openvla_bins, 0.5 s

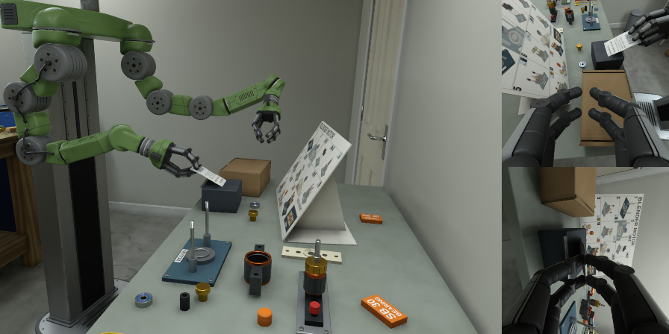R -176 1 1171, 92 38 1, 37 -89 -27, 0, tips 18 -7 146, 18 5 146, -18 6 147, -18 -5 146. L 52 -112 1364, -16 86 -49, -97 -5 23, 10, tips 18 13 147, 18 -13 147, -18 -13 147, -18 13 147. Base. Camera 432, 3 -97 -26

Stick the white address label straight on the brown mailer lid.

174 88 174 128 129 131 0 128 128 128 128 128 128 128 128 128 128 128 128 128 128 128 128 128 128 21 128 128 128 128 128 128 128 128 128 128 128 128 128 128 128
